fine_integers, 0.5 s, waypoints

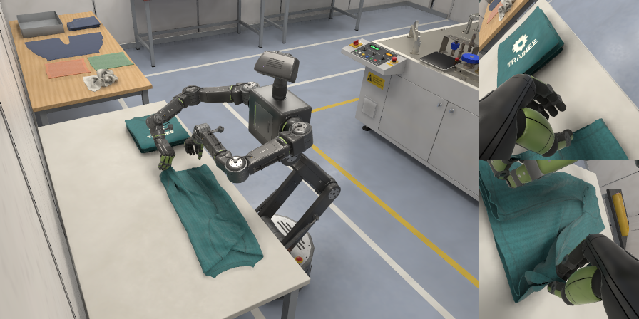R 540 -156 74, 35 16 -93, -44 90 -1, 0, tips 15 37 125, 20 50 126, 5 50 126, -13 47 122, -28 49 109. L 364 -168 88, 0 0 -100, -1 100 0, 28, tips 15 -25 124, 21 -68 125, 4 -69 125, -13 -69 122, -27 -70 109. Base. Camera 988 1420 1274, -39 -72 -58, -89 46 2
54043,-15629,7362,-6243,26861,1076,0,1464,3695,12530,2017,5049,12565,511,4959,12635,-1279,4669,12191,-2802,4920,10915,36436,-16816,8753,-172,31397,45,2820,1485,-2546,12425,2116,-6840,12516,371,-6892,12504,-1282,-6851,12184,-2721,-7049,10941,0,0,0

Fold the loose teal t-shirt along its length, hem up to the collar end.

58000,-14606,8126,-2906,27171,586,0,1746,6342,11459,1944,3526,11919,463,4168,12242,-1277,4751,12188,-2787,4950,10913,36455,-16824,8748,-175,31400,43,2806,1480,-2558,12425,2118,-6889,12505,374,-6885,12507,-1283,-6926,12213,-2746,-7038,10936,3,-2,-1
